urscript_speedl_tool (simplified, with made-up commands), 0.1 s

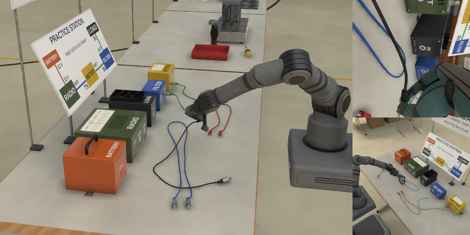R 91 749 1666, 39 69 61, -84 0 54, 3, tips 13 28 104, 13 50 105, 6 38 53. Base. Camera 821, 0 41 91, 100 -1 0

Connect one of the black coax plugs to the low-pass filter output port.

speedl(in_tool([0.000, 0.000, 0.000, 0.00, 0.00, 0.00]), a=5)
rq_move(255)
set_thumb([0.000, 0.000, 0.000])
set_index([0.000, 0.000, 0.000])
set_middle([0.000, 0.000, 0.000])
set_base([-0.004, -0.305, 0.01])
